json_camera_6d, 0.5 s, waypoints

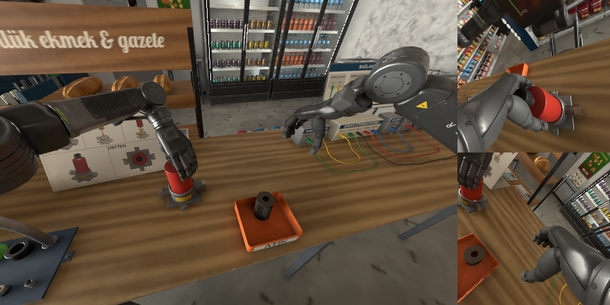R 203 -30 438, -2 77 64, -54 -55 64, 75, tips 15 2 125, 21 92 125, 4 92 126, -13 92 122, -28 94 108. L -168 50 494, -3 76 64, -68 -48 55, 84, tips 15 3 124, 21 -96 125, 4 -96 126, -13 -95 122, -28 -95 107. Base. Camera 499, 2 -77 -64
{"right": {"position": [0.203, -0.030, 0.438], "rotation": [-0.842, 0.333, -0.424, -0.539, -0.550, 0.638], "gripper": 0.075, "thumb": [0.015, 0.002, 0.125], "index": [0.021, 0.092, 0.125], "middle": [0.004, 0.092, 0.126], "ring": [-0.013, 0.092, 0.122], "little": [-0.028, 0.094, 0.108]}, "left": {"position": [-0.168, 0.050, 0.494], "rotation": [-0.729, 0.426, -0.536, -0.684, -0.484, 0.545], "gripper": 0.084, "thumb": [0.015, 0.003, 0.124], "index": [0.021, -0.096, 0.125], "middle": [0.004, -0.096, 0.126], "ring": [-0.013, -0.095, 0.122], "little": [-0.028, -0.095, 0.107]}, "base": [0.000, 0.000, 0.000]}

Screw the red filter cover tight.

{"right": {"position": [0.202, -0.030, 0.438], "rotation": [-0.842, 0.334, -0.424, -0.539, -0.550, 0.638], "gripper": 0.076, "thumb": [0.015, 0.001, 0.124], "index": [0.021, 0.092, 0.125], "middle": [0.004, 0.092, 0.126], "ring": [-0.012, 0.092, 0.122], "little": [-0.028, 0.094, 0.108]}, "left": {"position": [-0.167, 0.050, 0.491], "rotation": [0.282, 0.619, -0.733, -0.959, 0.165, -0.230], "gripper": 0.084, "thumb": [0.016, 0.003, 0.124], "index": [0.021, -0.097, 0.125], "middle": [0.004, -0.096, 0.126], "ring": [-0.013, -0.096, 0.122], "little": [-0.028, -0.097, 0.106]}, "base": [0.000, 0.000, 0.000]}
